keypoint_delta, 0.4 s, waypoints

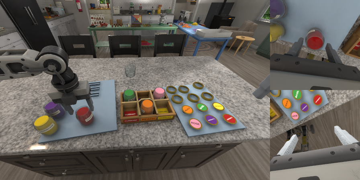R 375 179 179, 0 100 0, 99 0 -16, 110. L -213 331 254, 0 100 0, 97 0 23, 67. Base. Head 9 42. Camera 427, 0 67 75, 100 0 0

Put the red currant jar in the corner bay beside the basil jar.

R500500500 L500506500500500499500500501 B500500500 E501500
